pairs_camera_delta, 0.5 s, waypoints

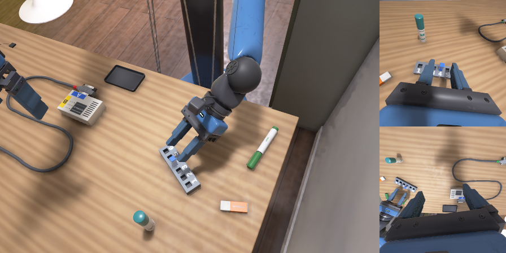R -318 -38 481, 11 52 84, -96 -15 22, 94. L -27 53 624, -61 71 34, -54 -69 48, 40. Camera 636, -11 -51 -85

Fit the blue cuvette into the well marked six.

R: position x=+0 y=+0 z=+0 | L: position x=-7 y=+15 z=+13
